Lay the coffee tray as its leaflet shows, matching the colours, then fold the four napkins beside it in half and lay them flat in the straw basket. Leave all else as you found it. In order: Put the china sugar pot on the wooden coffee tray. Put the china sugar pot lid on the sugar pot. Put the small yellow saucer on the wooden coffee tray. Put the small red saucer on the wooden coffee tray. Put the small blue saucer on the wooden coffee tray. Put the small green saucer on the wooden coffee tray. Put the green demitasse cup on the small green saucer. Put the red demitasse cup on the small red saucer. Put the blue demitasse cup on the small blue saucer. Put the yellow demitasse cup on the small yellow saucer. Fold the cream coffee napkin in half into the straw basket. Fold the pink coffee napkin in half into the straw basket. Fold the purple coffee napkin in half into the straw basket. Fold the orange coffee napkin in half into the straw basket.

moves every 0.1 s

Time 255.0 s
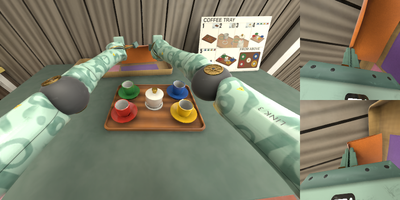C546 R511553423490519598501598481002e544541302 L461555417490519598502598481002e455543292 E494546

R501504499499500500500 L501502497499500500500
R503510497497500500500 L503506495497500501500
R503512491493500500500 L502508491493500500500
R504510485488500499500 L503507486489500499500
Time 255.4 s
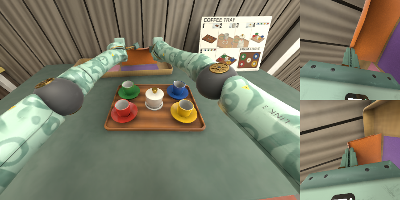C546 R512557421490524597501597476002e549540303 L462558415490524596501597476002e448545292 E494546

R503508482486500499500 L502506482487500499500
R502508481486500499500 L501507481486500499500
R502508482487500498500 L501508483487501499500
R502507484489500498500 L502508485489501499500
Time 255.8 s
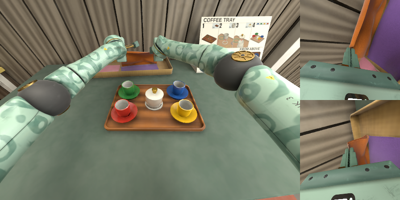C546 R513561414491543590503590457002e558533304 L463562408491543590503590457002e440546292 E494546

R501506487492500499500 L501507488492500499500
R501505490494499500500 L501505491494500499500
R501502495496500500500 L500502495496500500500
hold
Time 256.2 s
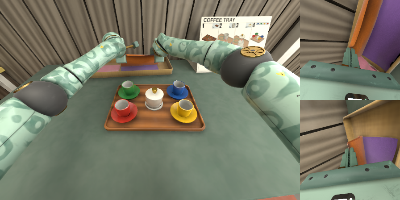C546 R514564410491551586504586449002e560532304 L463565404492551586504586449002e438546292 E494546

L500499499
R500499499
hold
hold
hold
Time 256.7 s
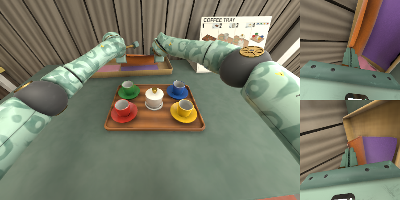C546 R513564410491552585504586449002e560532304 L463565404491552585503586448002e438546292 E494546

R505500500 L505500500
R510501500 L510502500
R515502500 L515502500500499500500
R516502501e513497499 L515503501501499500500
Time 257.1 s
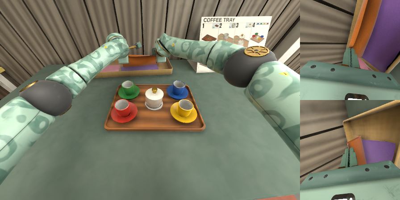C546 R517565410492551585504586449002e564532304 L467566405491552585504586448002e442546292 E494546

R509502503502499500500 L509503503502500500500
R500502505503499500500 L499503505503500500500
R491502505504500500500 L490502506504500500500
R486500505504500501500 L486500506504500500500
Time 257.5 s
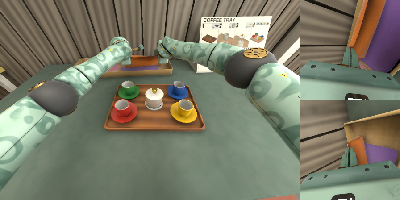C546 R518566413491548587504588452002e563533304 L468567407491548587504588452002e445547292 E494546

R485498505504500501500 L486499505504500500500
R488499504503500500500 L488499503503500500500
R490499503503500500500 L490499502503500500500
R492498502 L492499502
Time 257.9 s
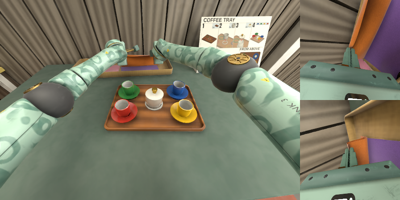C546 R512566415490544589504590456002e556536304 L462567409491544590504590457002e441548292 E494546

L496499501501500500500
R499499499501500500500
hold
hold
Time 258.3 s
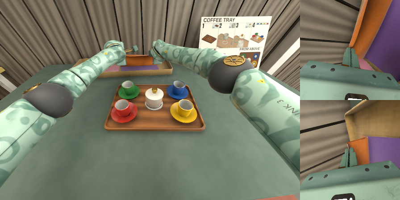C546 R511566415490543590504590457002e554536304 L461567410491543590504590457002e441548292 E494546

hold
R501501494496500499500 L501502494497500500500e495497500
R502504488492500499500 L502504488493500500500
R503505482489501498500 L501505482489500499500
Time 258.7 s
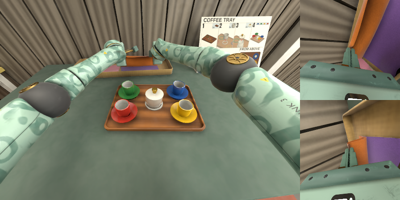C546 R512567413491548587504588452002e556535304 L461569407491547588504588453002e439547292 E494546

R504507478487501498500 L503508478486500498500
R504510478485500498500 L502511478484500499500
R503511480484500498500 L503512480484500499500
R503511483485500498500 L503512483485500498500
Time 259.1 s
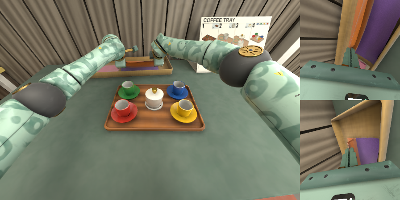C546 R513571404493566575506575435002e559531304 L462574398492565575506576435002e436547292 E494546

R502511486486500499500 L503512486486500499500
R502510489488500499500 L503510489488500499500
R502509491490500499500 L501509491490500499500
R501506492492500499500 L500507493492500499500
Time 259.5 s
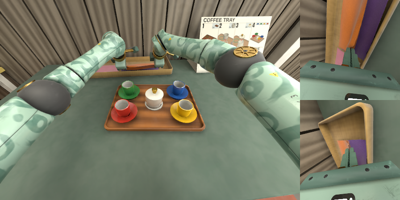C546 R514576399494578562508562422002e556532304 L463578393494578562507562422002e441545292 E494546

R501504494494501499500 L501505494494500500500
R501502497 L501502496496500500500
R501500499499500500500
hold
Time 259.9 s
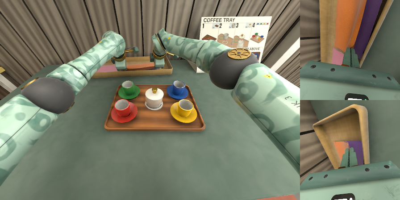C546 R514578398495582557508558419002e554533303 L464580392494582557508557418002e444544293 E494546

hold
R500499499500500500511 L500499500501500500511
hold
L500499499
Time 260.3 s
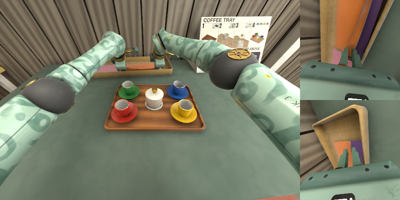C546 R514578398494582557508557418013e553533303 L464580392494582558508558419013e443544293 E494546

hold
hold
hold
R500490493499500500500 L500490494498500500500
R501481487498500499500 L501481488497500500500
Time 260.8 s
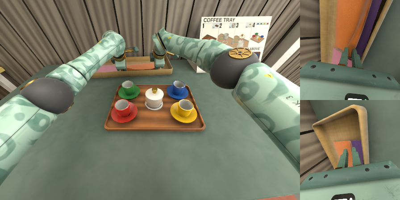C546 R514577397494582556508557418013e555531303 L464579391494582556508557418013e443544292 E494546

R502472482495500499500 L502473482495500500500
R502469477492500499513 L502469478492500499513
R503467474490500499500 L503467474489500499500
R503466472488500499507 L503466472488500499520
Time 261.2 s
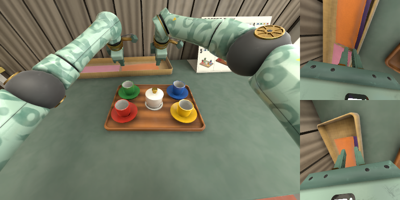C546 R515564388496588548509548413026e559521302 L465566382495588547508547412013e440538293 E494546

R503468473488500499500 L503468473488500499500
R502471475489500499507 L502471475489500499525
R502475479491500499500 L502475478490500499500
R501478482492500499500 L502479481492500500500
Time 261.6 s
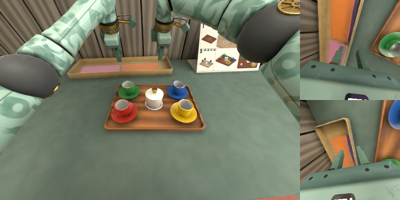C546 R516552377497594534509534406040e558513299 L466553372497594533509533406040e443530292 E494546

R501482485493500499500 L502483485493500500500
R501486488495500499500 L501487488495500500500
R501491493 L501492493497500500500
R500497497499500500500
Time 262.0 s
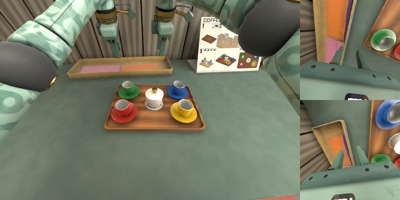C546 R516546372498596527510527404040e555509298 L466548367497596526509527404040e445525291 E494546

L501499499
L500499499
hold
hold
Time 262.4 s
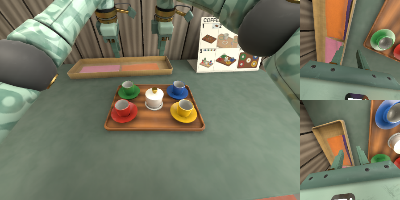C546 R516546372498596526510526404040e555509298 L466548367497597526509526404040e445525291 E494546

R504496490499500500508 L499496489499500499507e485503500
R508493479498500500520 L497493478498500499519
R511490470497500500500 L494489469498500500500
R513489464496501500514 L494488462497500500514e460494494
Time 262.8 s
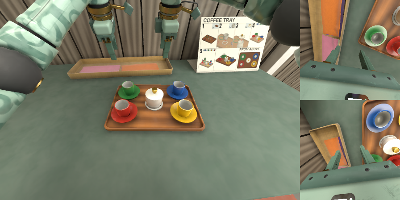C546 R519544365498597524510524403060e565505296 L465545359497597524509524403059e436527291 E494546

R514488459495501500500 L493488458495500500500e457480487
R515487457495500500513 L492488455494500499513e461475484
R516486457495500499500 L493487453494500499500e465473481
R515487458495500499511 L493488454494500499511e469476480
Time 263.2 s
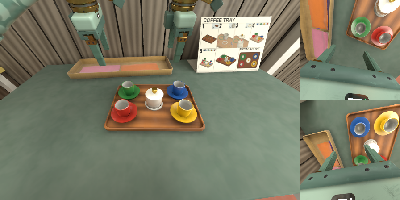C546 R526538345499598517509517402097e581498291 L462540338498598517509518402097e418518285 E494546

R514489462495500500500 L493489459494500499500
R513489465495500500512 L494490463495500500513
R511490469495500500500 L495491468496500500500
R509492474496500499500 L495492472496500499500
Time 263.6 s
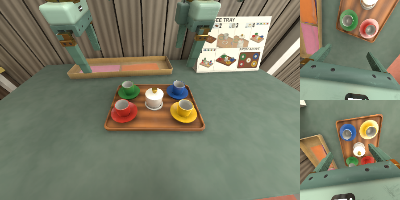C546 R532533330498599511509511401110e591494285 L459536323499599512510512401110e408510277 E494546

R507494479497500499500 L496493477
R505495484498500500500 L497495483498500500500e493486488
R503497491 L499496490e497489492
R501498496 L500498496499500500500
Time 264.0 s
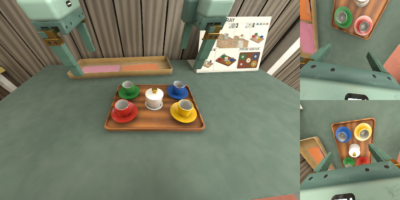C546 R534532325499600510509510401110e594493282 L458534317499600510510510401110e405506273 E494546

hold
hold
hold
hold
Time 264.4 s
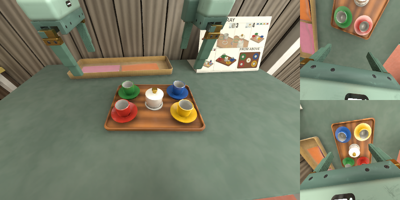C546 R534532325499600509509509401110e594493282 L458534317499600509510509401110e405506273 E494546

hold
hold
hold
hold
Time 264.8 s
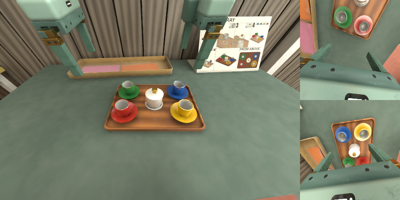C546 R534532325499600509509509401110e594493282 L458534317499600509510509401110e405506273 E494546

done
